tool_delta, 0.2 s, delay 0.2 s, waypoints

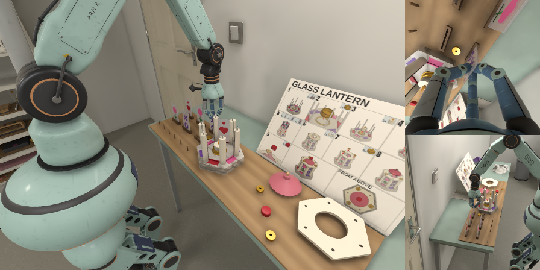R 17 407 713, 0 100 0, 81 0 58, 0, tips 0 -10 146, 6 3 146, -4 3 146. Base. Camera 513, -4 58 81, 100 7 0

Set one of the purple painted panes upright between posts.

R498499457500500499528t500523485i473485475m528483474 B500500500
